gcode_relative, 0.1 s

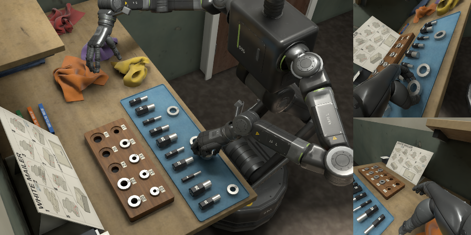R 526 -272 169, -3 46 -89, 93 34 15, 96, tips 15 -12 123, 21 106 124, 4 106 125, -13 107 122, -28 104 102. L 360 169 31, 2 -2 -100, -81 58 -2, 38, tips 15 -20 124, 24 -72 125, 5 -73 125, -10 -40 61, -21 -40 55. Base. Camera 920 840 1227, -35 -55 -76, -86 51 3

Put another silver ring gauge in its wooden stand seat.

T2 G91 G1 X10.2 Y-3.3 Z12.4 A0.0 B0.0 C0.0 S22.6
T2 M100 (ring) 0.1 -0.4 -1.3
